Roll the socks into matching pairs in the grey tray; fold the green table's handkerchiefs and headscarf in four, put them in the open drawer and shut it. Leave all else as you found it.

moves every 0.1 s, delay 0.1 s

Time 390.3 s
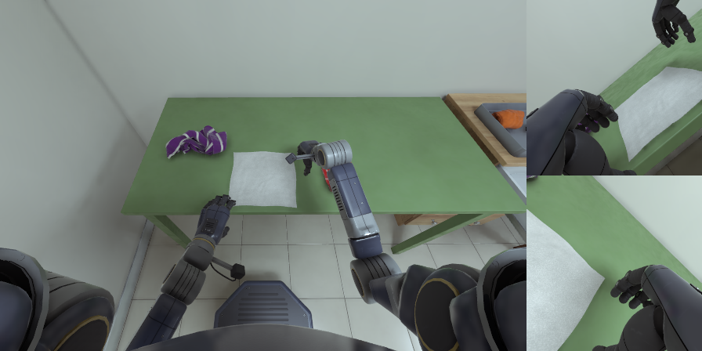C555 R537651365499600508486492599068t515505624i521589625m504589625r487588622l472592608e565629268 L474649313510586549483550415069t515495625i521411626m504411626r488411622l472408608e436611193 E500556

R492501466510499502500l501501500 L497508509506500499500
R491501466511498502500 L498509510506501499500
R491501466512498502500 L499510511506501499500
R492502468512499502500 L499512511506500499500
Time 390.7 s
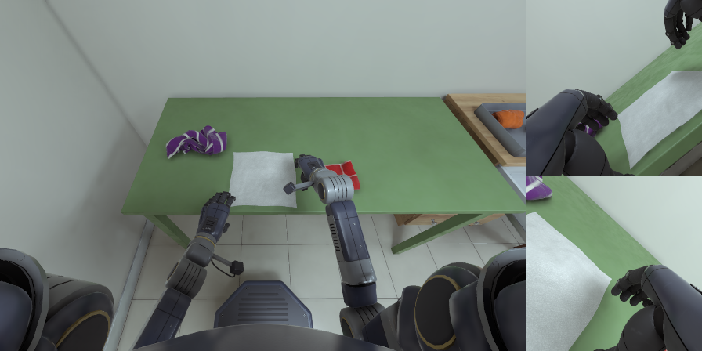C555 R533651350495597525484475595073t515503624i521590625m504591625r487591622l473592608e556633244 L473652319512582556483558420073t515498624i521410626m504410626r488409622l472408608e440613195 E500556

R492503470512499502500 L500513510506499499500
R493504472513498502500 L501514510506500498500
R493506474513498502500 L501516510506500498500
R494510476513499503500 L500517509506500499500
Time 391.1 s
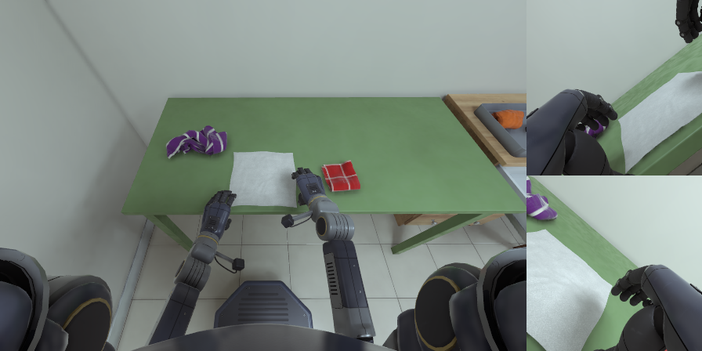C555 R530652338492590543483456588073t515503624i521590625m504591625r487591622l473591608e544627219 L473658324513576564485565426073t515498624i521410626m504410626r488409622l472408608e449616198 E500556

R494515478514499503500 L500517508506500499500
R496519481513499502500 L501517506504500499500
R498520485513499502500 L500517505
R499521490512499502500 L500517504
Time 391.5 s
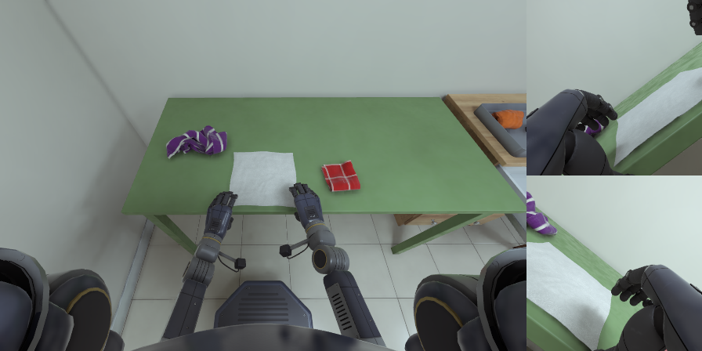C555 R527659330487579560484439577073t515503624i521590625m504591625r487591622l473591608e554621206 L473666328514571569486571431073t515498624i521410626m504410626r488409622l472408608e456620203 E500556

R499521495509499502500 L500516503
R498522500506499501500 L500515503
R498525504 L500514502
R499525505 L499512501
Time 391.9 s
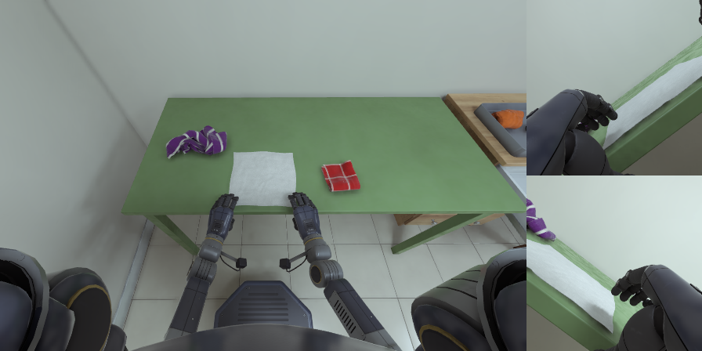C555 R527669329485571569484429569073t515503624i521590625m504591625r487591622l473591608e568622209 L473673329514571569486571431073t515498624i521410626m504410626r488409622l472408608e458622207 E500556

R499522504e502506514 L500511501
R499515502e502504510 L500508500
R500507500e501502504
hold
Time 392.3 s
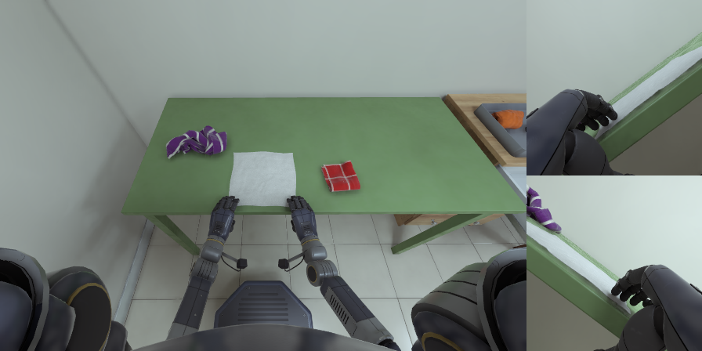C555 R527678330485571569484429569073t515503624i521590625m504591625r487591622l473591608e569624215 L473677330514571569486571431073t515498624i521410626m504410626r488409622l472408608e458623209 E500556

L500500499
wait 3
R499499499
hold
hold
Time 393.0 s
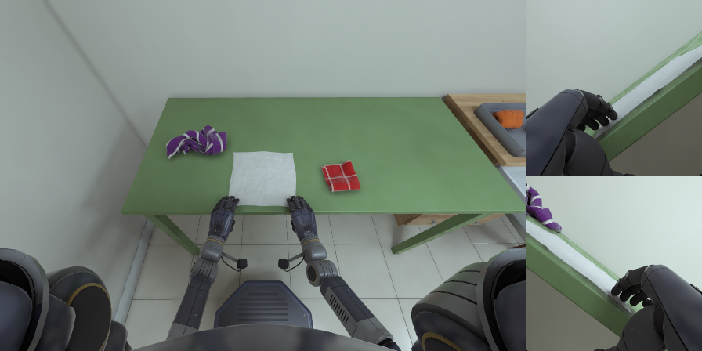C555 R527677330485571569484429569073t515503624i521590625m504591625r487591622l473591608e569624215 L473678330514571569486571430073t515498624i521410626m504410626r488409622l472408608e458623210 E500556

hold
R500498498t500505500i500494500m500495500r500495500l499495501 L500498498t500495500i500504500m500505500r500505500l500507501
R499496496l499495501 L500496496
R499496496i500494500m500495500r500495500l499496500 L501496496i500504500m500505500r500505500l500507501
R499497497t500504500i500494500m500495500r500495500l500501499 L501497496t500496500i500504500m500505500r500505500l500505500
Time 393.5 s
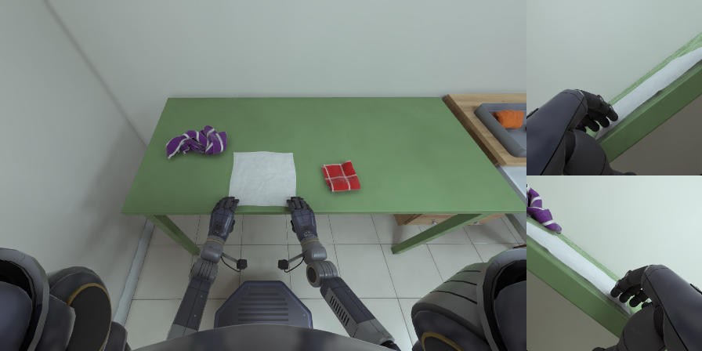C555 R526677329485571569484429569065t515506624i521586625m504587625r487588622l473585610e569624214 L473677329514571569486571431066t515494625i521413626m504413626r488412622l472414609e458623209 E500556

R499498497t500504500i500495500m500495500r500495500 L500498497t500496500i500504500m500505500r500505500l500505500
R499498497t500504500i500495500m500495500r500495500l499505498 L500498497t500496500i500504500m500505500r500505500l500504500
R499497497t500504500i500495500m500495500r500495500l499508498 L500497497t500496500i500505500m500505500r500505500l500504500
R500497497t500504500i500495500m500495500r500495500 L500497497t500496500i500505500m500506500r500505500l500505500
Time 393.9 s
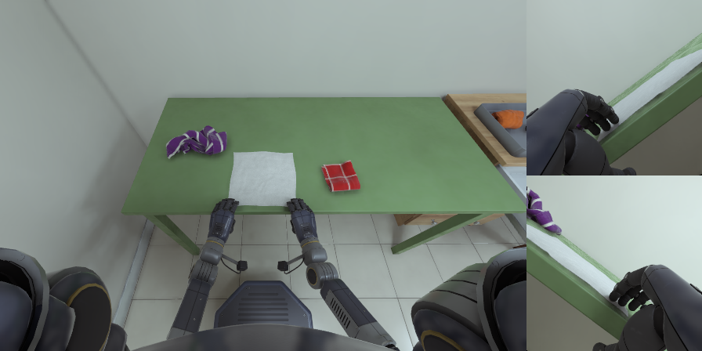C555 R526676328485571569484429569055t515511624i521580625m504581625r487582622l474583611e569623213 L473676328514571569486570430057t515490624i521417626m504419626r488418622l472420609e459622207 E500556

R500498497t500504500i500495500m500495500r500495500 L501498497t500496500i500505500m500506500r500505500
R499498497t500504500i500495500m500495500r500495500 L501498497t500496500i500505500m500506500r500505500l500505500
R499497497t500504500i500495500m500495500r500495500 L500497497t500496500i500505500m500506500r500505500l500505500
R499497498t500504500i500496500m500495500r500495500 L500497497t500495500i500506500m500506500r500505500l500505500
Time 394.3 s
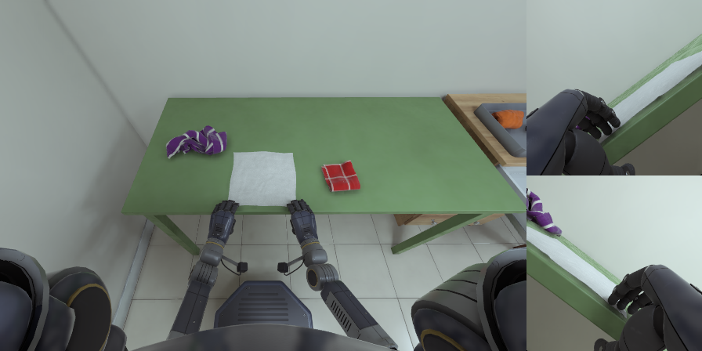C555 R526675327485571569484429569044t515515624i521573625m504575625r487576622l472590609e570623212 L474675327514571569486571430045t515485624i521423626m504426626r488424622l472425609e459621206 E500556

R499497497t500504500i500496500m500495500r500495500 L500497498t500495500i500506500m500506500r500505500l500505500
R500497497t500504500i500496500m500495500r500495500 L500498498t500495500i500506500m500506500r500505500l500505500
R500498497t500504500i500496500m500495500r500495500 L500498497t500495500i500506500m500506500r500505500l500505500
R499498497t500504500i500496500m500495500r500495500 L501497497t500495500i500506500m500506500r500505500l501506500
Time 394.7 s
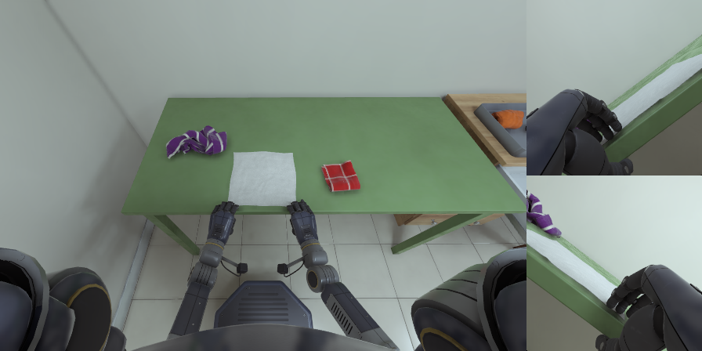C555 R526673326485571569484429569034t515520624i521568625m504569625r487570622l472590609e570622211 L474674326514571569486571430032t515480625i521431626m504434626r488431622l472432609e459621205 E500556

R499497497t500504500i500496500m500495500r500495500 L501497497t500495500i500506500m500506500r500505500l501506500
R499497498t500504500i500495500m500495500r500495500 L500497497t500495500i500506500m500506500r500505500l500506500
R499497497t500505500i500495500m500495500r500495500 L500498497t500494500i500506500m500506500r500505500l500505500
R500497497t500505500i500495500m500495500r500495500 L500498497t499494500i500506500m500506500r500505500l500505500
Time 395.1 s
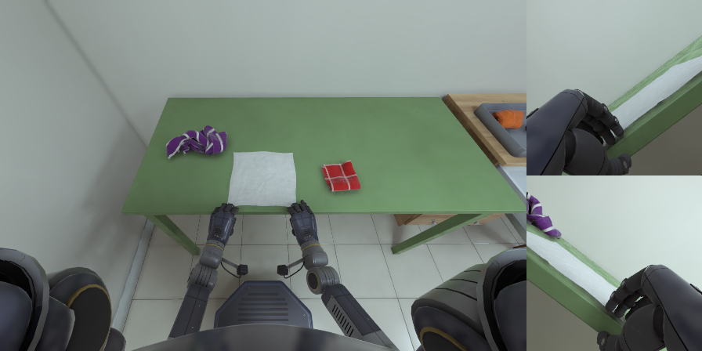C555 R525672325485571569484429569023t515525625i521563625m504563625r487564622l472590609e570621210 L474672324514571569486571431019t516474625i521438626m504441626r488437622l473439609e459620204 E500556

R500498497t500505500i500495500m500495500r500494500 L500497497t499494500i500506500m500501499r500505500l500506500
R499497497t500505500i500495500m500495500r500494500 L501497497t500494500i500507500r500505500l500505500
R499497498t500504500i500495500m500495500r500494500 L501497497t500494499i500506499r500505500
R499497498t500505500i500495500m500495500r500494500 L500498498t500494500r500505500
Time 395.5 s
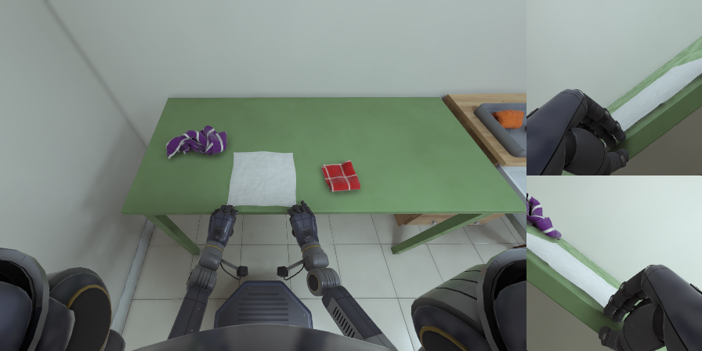C555 R525671324485571569484429569011t515530625i521557625m504556626r487557622l472590609e570621208 L474671323514571569486571431007t515467625i521445626m504444625r488443622l472446609e459619202 E500556

R499498498t500505500i500495500m500496500 L500499499t500495500r500504500
Rt500505500 L500499499t500496500r500503500
Rt500505500
Rt500505500 Lt501491497i499505499m500503499
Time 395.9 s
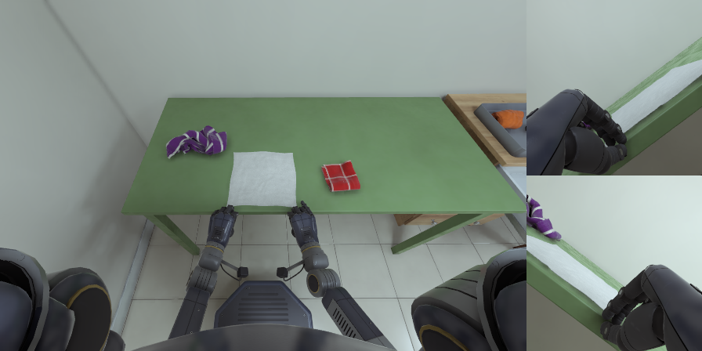C555 R525670323485571569484429569000t515536625i521551626m504551626r488551622l472590609e570620208 L475671323514571569486571430000t515461625i521449625m504443625r488448622l472447609e459618202 E500556

Rt500505500 Lt502480492i499511496m500506498
Rt500504498i500498499m500499499 Lt504470485i498517492m500509496
Rt501512495i500493497m500496498 Lt503478490i499514494m500506498
Rt501516494i499490496m500495498 Lt502489495i498509496m500502499
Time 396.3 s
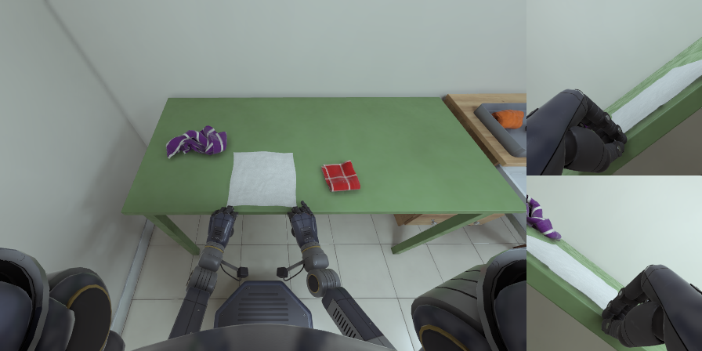C555 R525670323485571569484429569000t515540625i521551626m504551625r488551622l472590609e570620208 L475671323514571569486571430000t514455623i522449626m504448624r488449622l472447609e459618202 E500556

Rt501507498i500495498m500498499 Lt502501500i498502499m500499501
Rt501502499i500497499m500501500 Lt501504501i499500500
R500499499t501501499i500497499r500501500 Lt502503501m500499501r500499500
Rt500492501i500507501m500509502r500505500l500501500 L499499499t501512502i501491502m500490502r499490502l498491502
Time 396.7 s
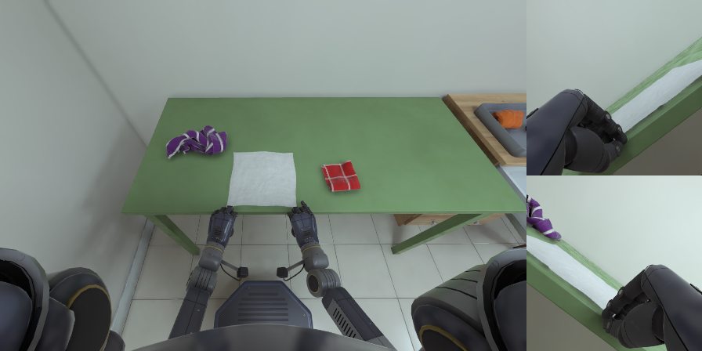C555 R525670323485571569484429569000t515542624i522551626m504549625r488551622l472590609e570620208 L475671323514571569486571431000t513455622i522449626m504447625r488449622l472447609e459618202 E500556

R500499498t500475502i502526502m499528503r498523502l500502499 L499498498t501529503i501473503m499475502r499475502l498478503
R500498498t500467501i502537500m500538500r500539501 Lt501538501i501466501m500472500r500465500l499466500
R501498500t500470500i499528499m500529499r499528500 L500498500t501531500i499469499m501474499r501474499l501476498
R501499501t500482499i498517498m501516498l500502499 Li498483497l501487497
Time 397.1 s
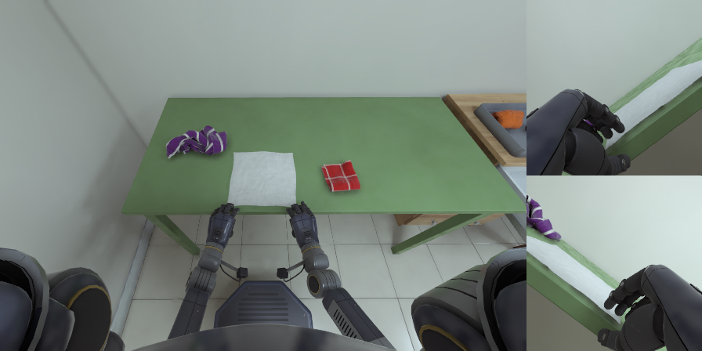C555 R525670323485571569484429569038t515521626i523574628m503574627r486572624l472590609e570620207 L474670322514571569486571431040t514481626i523426629m503425627r487426624l470425612e459618201 E500556

R500499502t500492499r501507498l500504499 L499499501m501492499r500493498l502492497
R500498502 L499499502t500501500l501493498
Rm500501500 L499499502l501493498
R500500501 L500499502l500495498
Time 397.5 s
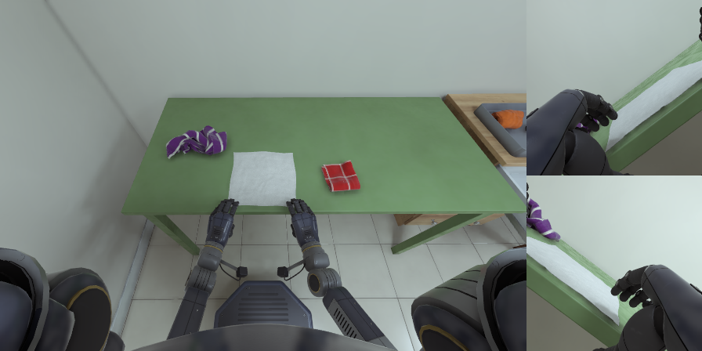C555 R525669323485571569484429569072t515504625i521590626m504590625r487590622l473591609e570620208 L474670323514571569486570430073t515498625i521409626m504410625r487410622l473412610e459618202 E500556

R500500502 L500499502
R500500502 L500500502
R500501502 L499501502l499497499
R500501502 L499501502
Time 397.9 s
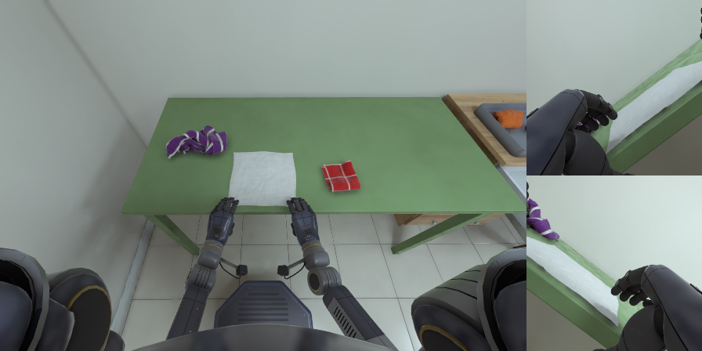C555 R526669324485571569484429569072t515503624i521590626m504591625r488591622l473592608e570620208 L474669324514571569486571431073t515497625i521409626m504410625r487409621l474411609e458619202 E500556

R500501503 L499501502
R501501503 L500502502
R501501503 L500502503
R501502503 L499502503
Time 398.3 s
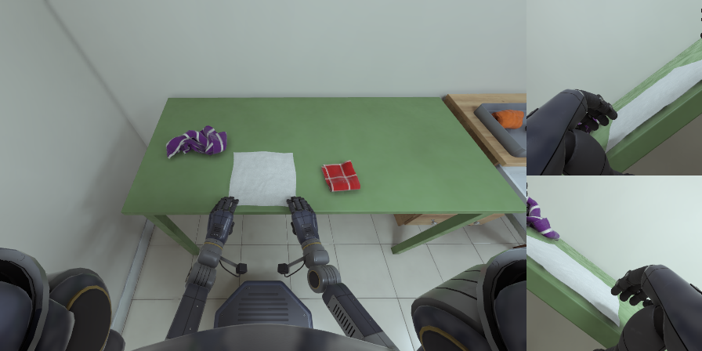C555 R526670326485571569484429569072t515503624i521590626m504591625r488591622l473592608e570621209 L474670325514571569486571430073t515497625i521409626m504410625r487409621l473409608e458619203 E500556

R500503503 L499503503
R500503502 L499503503
R500503503 L500503503
R500503503 L499503503
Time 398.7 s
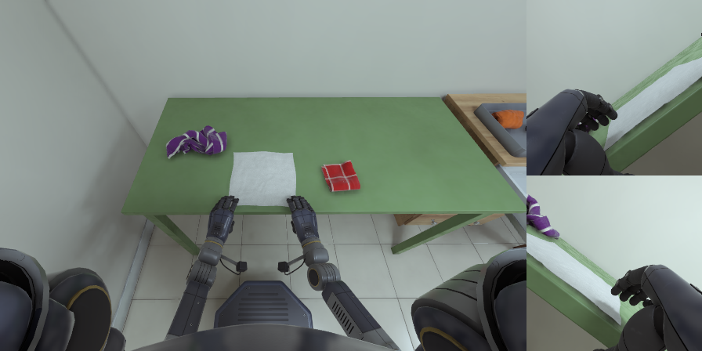C555 R526671327485571569484429569072t515503624i521590626m504591625r488591622l473592608e569622211 L474671327514571569486571431073t515497625i521409626m504410625r487409621l473409608e458621205 E500556

R500504503 L499504503
R501505503 L499504503
R501504503 L500504503
R500504503 L500505503
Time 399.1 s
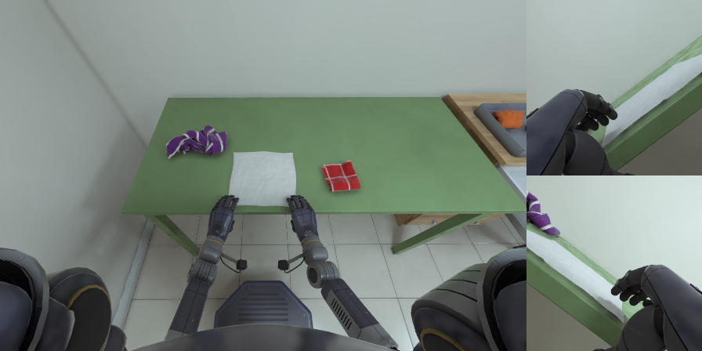C555 R526673329485571569484429569072t515503624i521590626m504591625r488591622l473592608e569623213 L473673328514571569486571431073t515497625i521409626m504410625r487409621l473409608e458622207 E500556

R500505503 L499505503
R500506503 L499505502
R500506501 L500507501
R500506500 L500507500e505502504
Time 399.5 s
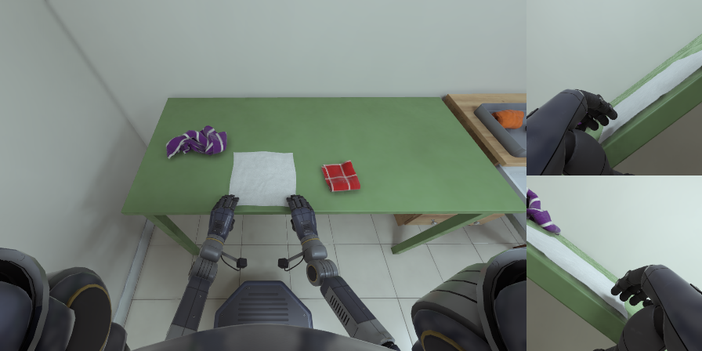C555 R526676330485571569484429569072t515503624i521590626m504591625r488591622l473592608e569624215 L473676330514571569486571431073t515497625i521409626m504410625r487409621l473409608e458623209 E500556

R500506500 L500506500
R500504500 L500503500
R500501499
hold
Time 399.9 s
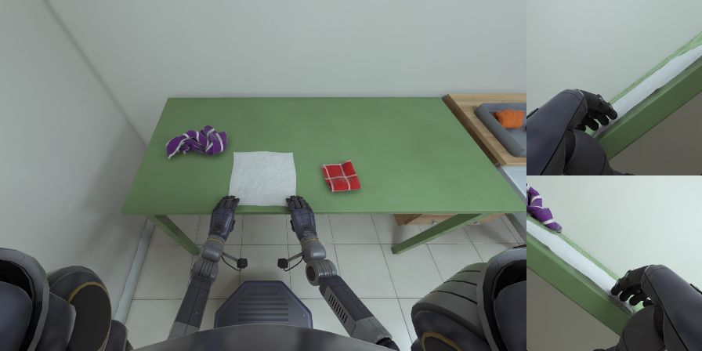C555 R526678331485571569484429569073t515503624i521591626m504591625r488591622l473592608e569625216 L473678330514571569486571431073t515497625i521409626m504409625r487409621l473409608e459624210 E500556

Li500501500m499500500
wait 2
R500499498t500505500i500496500m500495500r500495500l500495501 L500500498t500497500i500505500m500505500r500506500l500505501
R500499497 L500499496l500505501
R499498496t500505500i500496500m500495500r500495500l500496500 L500498496i500505500m500505500r500506500l500504500
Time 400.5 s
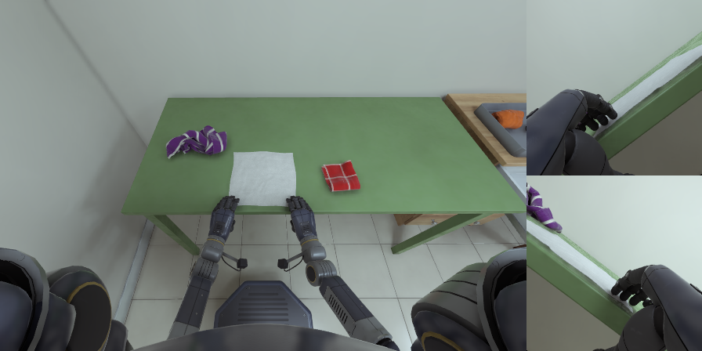C555 R526678330485571569484429569072t515504624i521591626m504591625r488590622l473590609e569625216 L473678330514571569486571431073t515497625i521409625m504409625r487410621l473410609e459623210 E500556

R499498495t500504500i500495500m500495500r500495500l499500499 L501498496t500497500i500505500m500505500r500505500l499499499
R499498496t500504500m500495500r500495500l499502499 L501498496i500505500m500505500r500505500l499497498
R499498497t500504500i500495500m500495500r500495500l499503498 L501498496t500497500i500505500m500505500r500505500l499495498
R499498496t500504500i500495500m500495500r500495500l499504498 L500498496t500497500i500505500m500505500r500505500l499492498
